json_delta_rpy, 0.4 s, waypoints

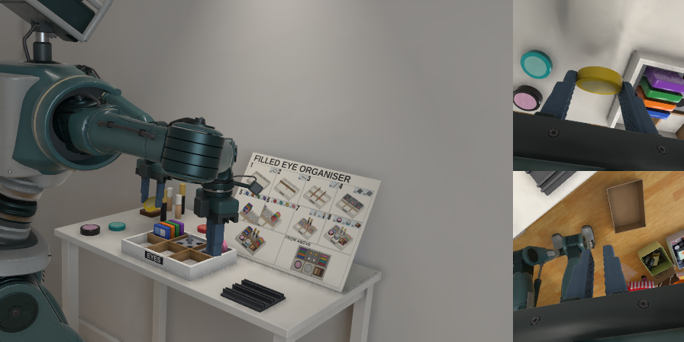R 298 -302 160, 0 0 -100, -5 -100 0, 13. L 395 234 105, -7 -2 -100, 31 -95 0, 51. Base. Camera -295 -1292 604, 56 80 -23, 83 -56 7

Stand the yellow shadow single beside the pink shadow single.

{"right": {"position": {"x": 0.0, "y": 0.1, "z": -0.2}}, "left": {"position": {"x": 27.0, "y": -132.7, "z": 15.5}, "rotation": {"roll": 8.8, "pitch": -25.2, "yaw": -2.2}, "grip": 0.42}}
